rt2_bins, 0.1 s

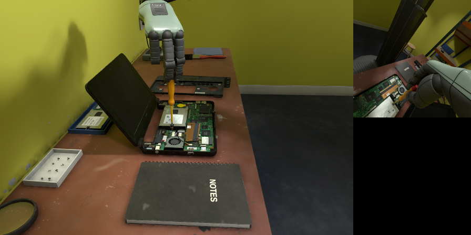R 274 473 161, -8 -1 -100, -93 -36 7, 3, tips 20 45 148, 30 66 149, 7 69 149, -14 52 67. Camera -289 379 359, 86 13 -49, 13 -99 -4

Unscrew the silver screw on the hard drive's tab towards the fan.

0 128 128 130 128 127 127 255 128 128 128 128 128 128 128 128 128 128 128 128
